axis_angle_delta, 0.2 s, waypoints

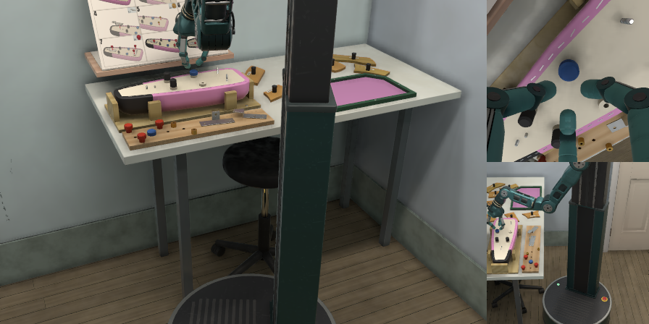R 210 -474 941, 0 -1 -100, -67 74 0, 30, tips 0 -23 151, 21 12 151, -20 12 151. Base. Camera 8 1238 1549, 2 -87 -49, -100 -2 1

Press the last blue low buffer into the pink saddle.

position: 1.4 4.0 1.1; rotation: 0.02 0.04 1.00 13.2; gripper: 3.5; thumb: 0.0 -0.3 0.1; index: 0.1 0.1 0.1; middle: -0.2 0.2 0.1
base: 0.0 0.0 0.0
